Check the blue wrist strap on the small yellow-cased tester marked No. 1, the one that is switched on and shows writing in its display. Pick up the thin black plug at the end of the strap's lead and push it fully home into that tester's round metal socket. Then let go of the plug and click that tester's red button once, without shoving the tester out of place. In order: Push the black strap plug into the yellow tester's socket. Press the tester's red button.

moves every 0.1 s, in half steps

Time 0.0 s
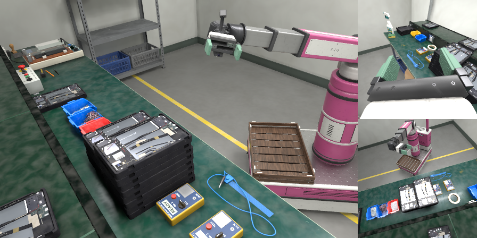C534 R533590478501507400404474497094e556593533

R500498502500500500493
R499508490502500502500
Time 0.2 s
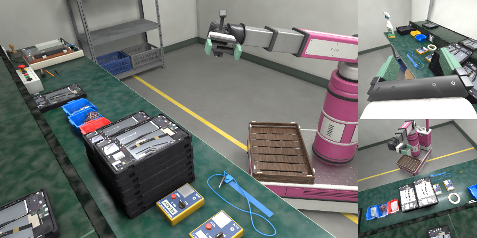C534 R533590478501507400404474497094e556593533

R497524472503500506486
R497542449508500521500
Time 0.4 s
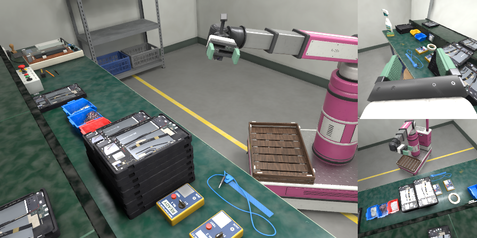C534 R533594474500509400405470497080e556595530

R494554435517502540493
R494554433524500550500
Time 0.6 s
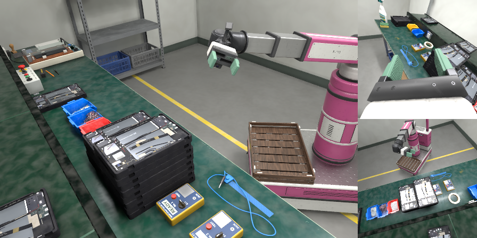C534 R532600466498516401411455495073e556598523

R495546443527498555493
R497540449527496557500
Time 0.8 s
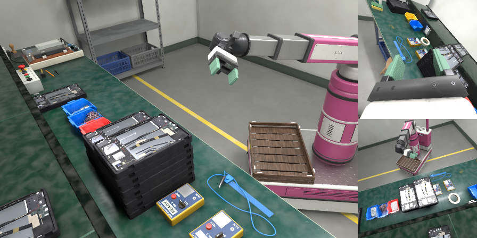C534 R531605460494526404422438488066e557598517

R496536451527492555493
R496534453527490555500
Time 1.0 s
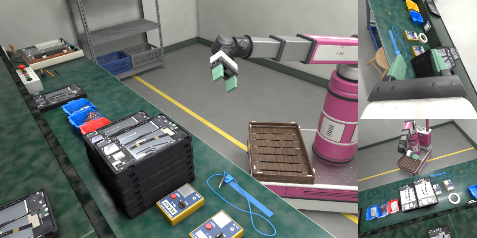C534 R531610455492535407437425478059e557598511

R496534453527488555493
R496534453527486553500
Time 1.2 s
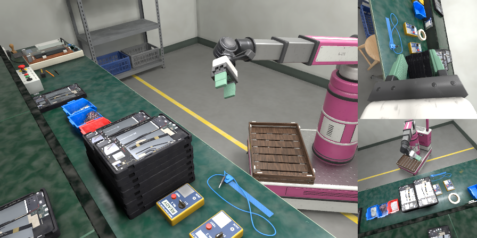C534 R530614449488542410455417467052e558598504

R496534453527484553492
R496534457527482553500
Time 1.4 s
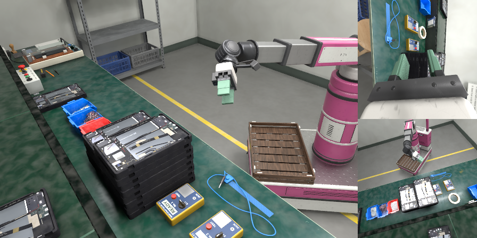C534 R530618444485549414474414456044e559599498

R496532459528480551493
R496532459528478549500
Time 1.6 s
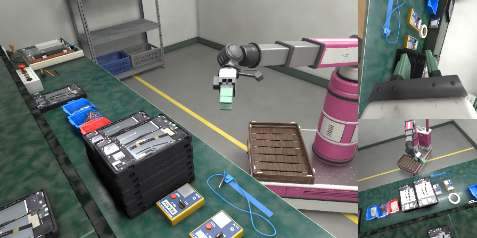C534 R529622439481555418494417445037e560600492

R496532459528478549493
R497530462528476549500
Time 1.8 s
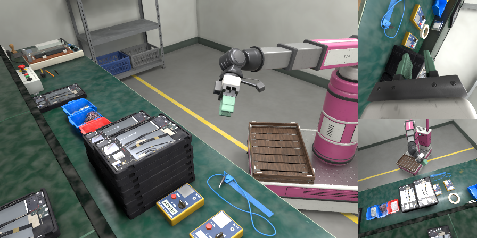C534 R529626435478560423514424437030e561601486

R495530465530474549493
R495532465530474549500
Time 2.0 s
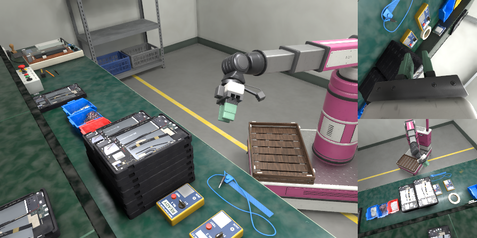C534 R528629431474564428534436431023e562602480

R495534467528472547500
R497534470528472545500
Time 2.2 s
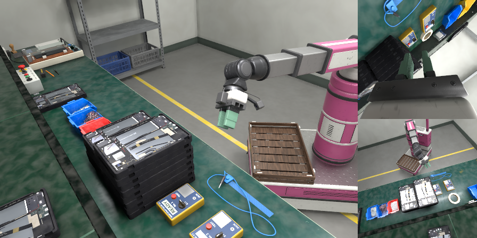C534 R528633427470567432551451429023e563604475

R495534471530472545500
R495538471530470545500
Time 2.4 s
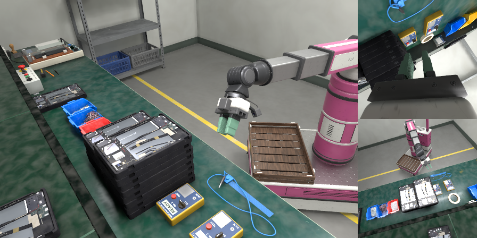C534 R527637424466569436566469431023e564607470

R493544469530468543500
R491556469525472536500
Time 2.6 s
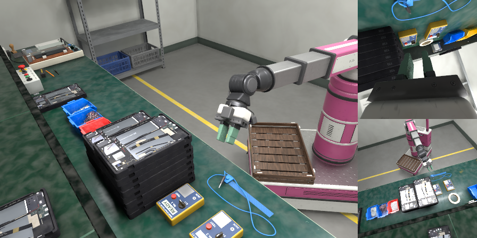C534 R526643420462571440577488437023e564611465

R491568469518480526500
R492562477511490515500
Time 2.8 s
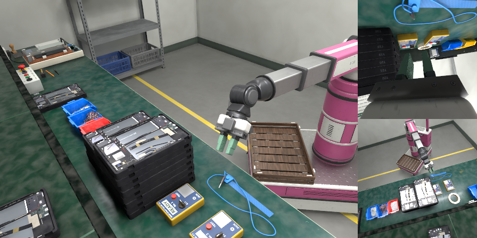C534 R525651417460571442581498442023e564617460

R493542487
R496522496
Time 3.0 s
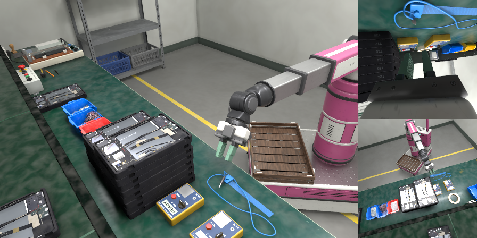C534 R524655415459571442582500442023e564622459

hold
hold
hold
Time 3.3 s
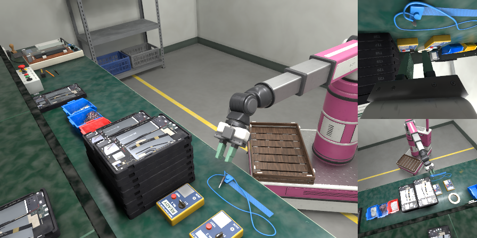C534 R524656415460571442582499442023e564623458

hold
hold
R500494504
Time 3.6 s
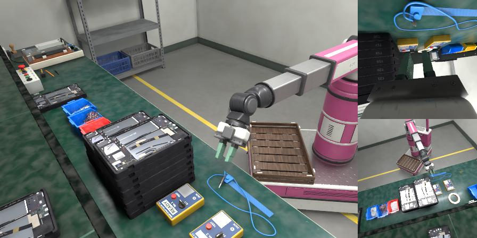C534 R524656415460571442581499442023e564623458

hold
hold
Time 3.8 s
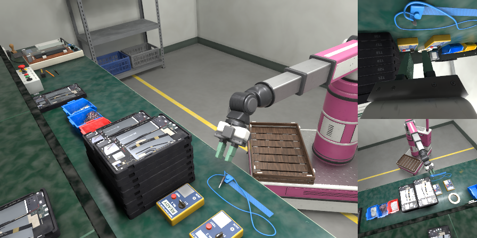C534 R524655416460571442581499442023e564622459

R500500500
R498518496500498500500
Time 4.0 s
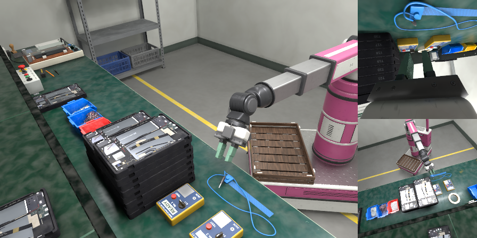C534 R524656415460571442582499442023e564623458

R495538491
R495554490500498500500
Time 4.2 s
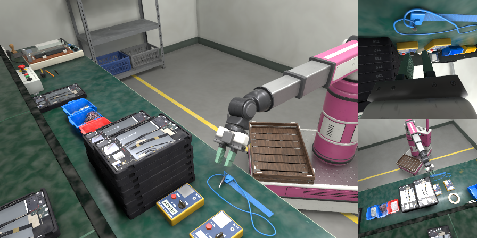C534 R524661414460571442582499443023e563626458

R495560490500498500500
R497552494
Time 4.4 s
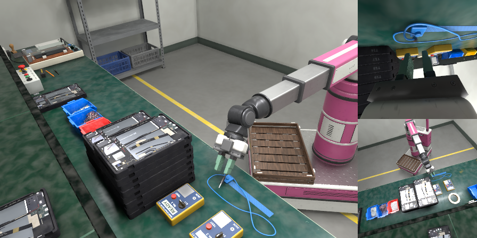C534 R523668413461571442582499443023e562632456

R498542498
R500526500
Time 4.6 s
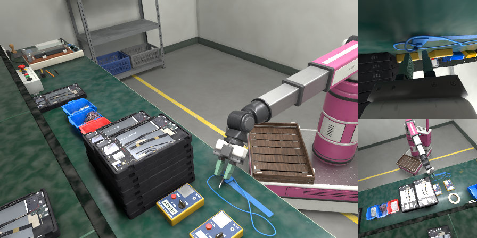C534 R523672413461571442582499443023e562637456

R500516500
R500506502
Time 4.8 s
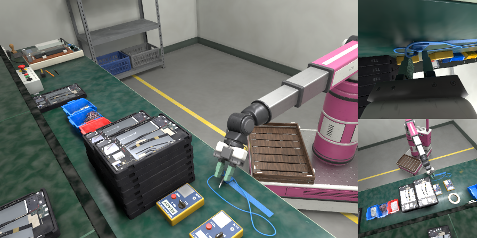C534 R523674412461571442582499443023e562639456

hold
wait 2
R500496502500500500477
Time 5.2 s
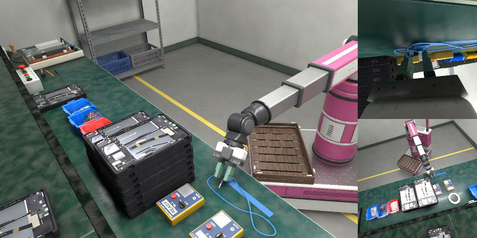C534 R523674413461571442582499443023e562639456

hold
hold
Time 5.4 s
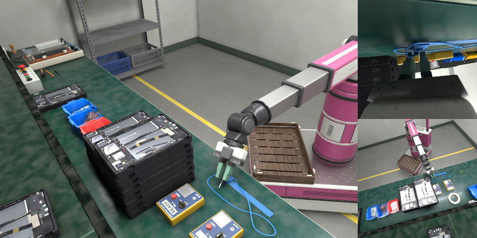C534 R523674413461571442582499443009e562639456

hold
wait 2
R502476496502496502500
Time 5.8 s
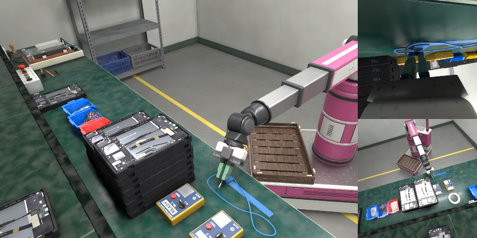C534 R523674413461571442582499443009e562639456

R505454490507490507500
R505448484518476518500
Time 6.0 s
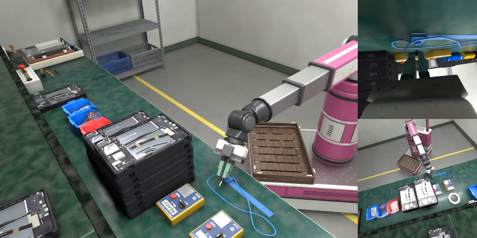C534 R524669411461572442584503446009e562635455

R504452480530464527500
R502460480534458529500
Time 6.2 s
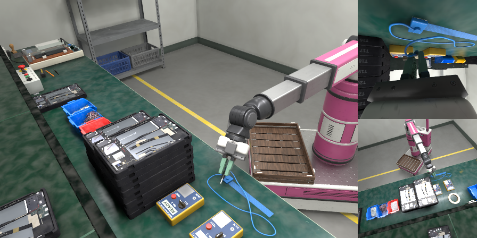C534 R524664409461574445590516459009e563629451

R502466482536456529500
R500468480536456527500
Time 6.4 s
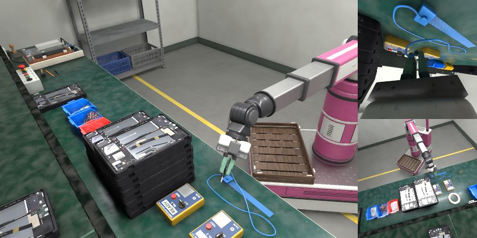C534 R524661407462577449593531478009e562625448

R500470478534456527500
R496470478534456525500
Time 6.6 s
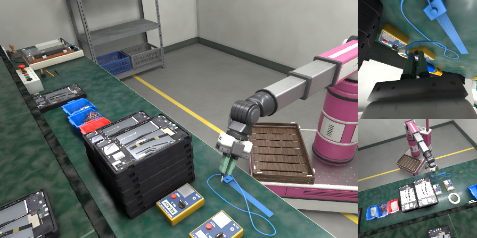C534 R524658404463580453591541498009e562621443

R494470479536454525500
R494472477536454525500
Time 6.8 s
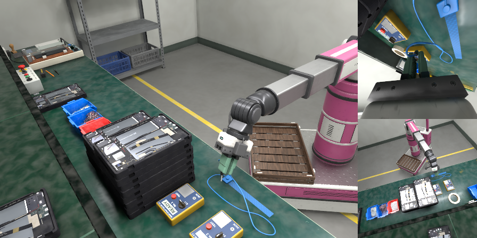C534 R523655402463583458585548519009e560617439

R494474475534454523500
R490476475534452521500
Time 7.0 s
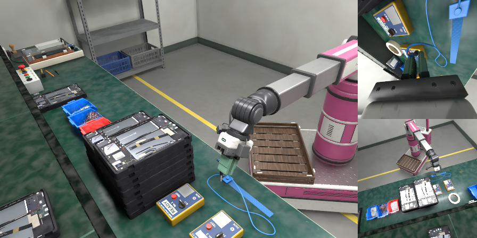C534 R523652399463585463576551540009e560614434

R488480477536452521500
R486482477536452519500
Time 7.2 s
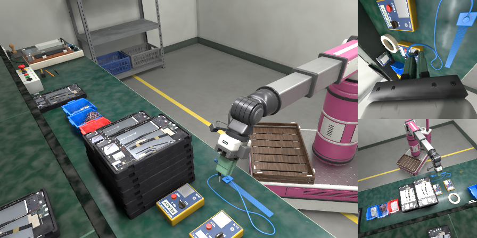C534 R522651397463586466566550555009e558611429

R486484479537452517500
R484488480537452517500
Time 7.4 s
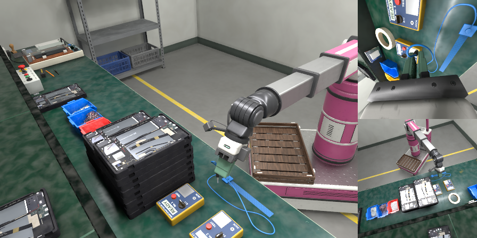C534 R520649394462589473547543577009e556609424

R482492482537452517500
R479494484537452515500
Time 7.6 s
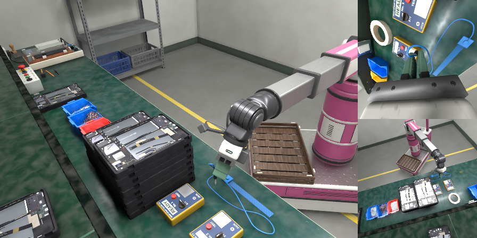C534 R518648392461590478529534589009e555608419

R479496488537452513500
R477500490537450511500
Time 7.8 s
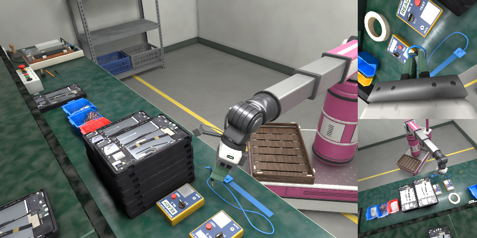C534 R516648390460590484511522597009e553607415

R470508493537452509500
R458526500528466506500
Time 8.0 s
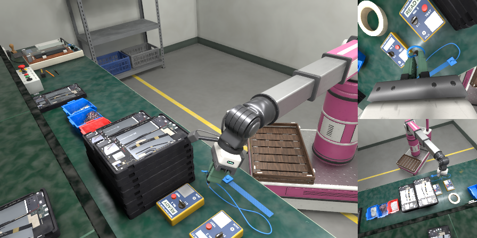C534 R513649390460591488496512599009e550608412

R447542507518480504500
R452548516508490503500
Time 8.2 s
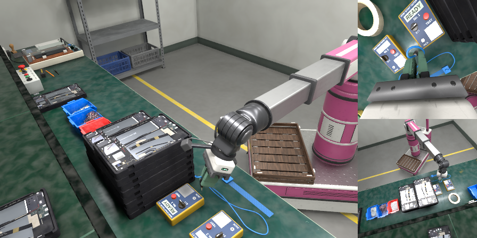C534 R508653390460591492485502599009e545612410

R466542519
R484532517
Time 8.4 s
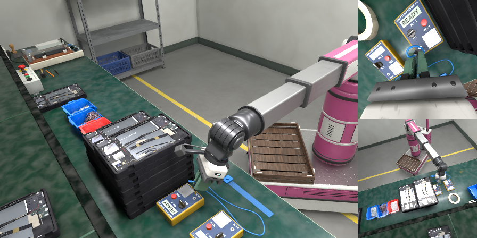C534 R503659392459591493482500598009e542617412

R493520507
R498506504
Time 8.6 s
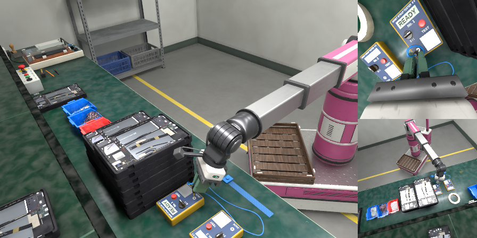C534 R502662393459591493482500598009e541619413

hold
hold
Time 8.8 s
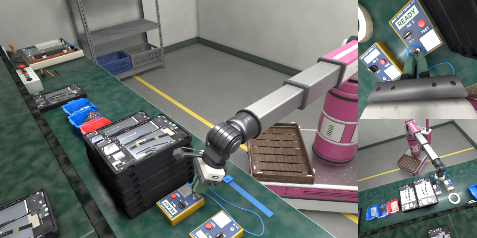C534 R502662393459591493483500598009e541619413

hold
R502502502
R502506502
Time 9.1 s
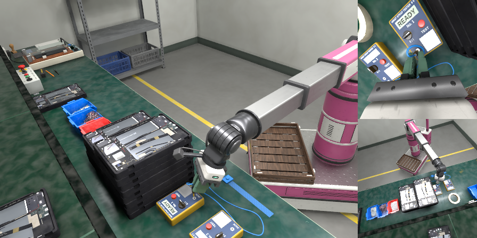C534 R502662393459591493483500598009e541620413

R502508502
R500506502
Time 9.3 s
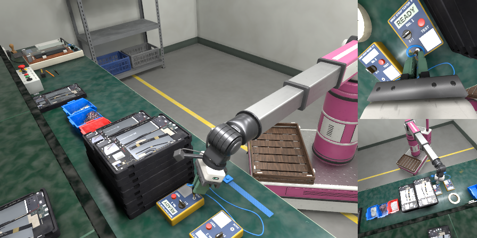C534 R503664393459591493483500598009e541621413

R500506502
R500506502
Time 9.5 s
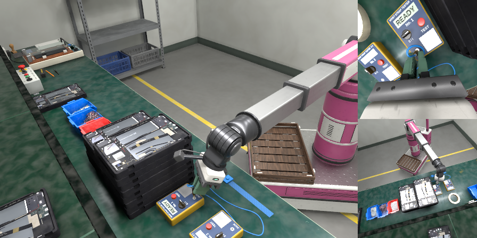C534 R503665393459591493483500598009e541622413

hold
hold
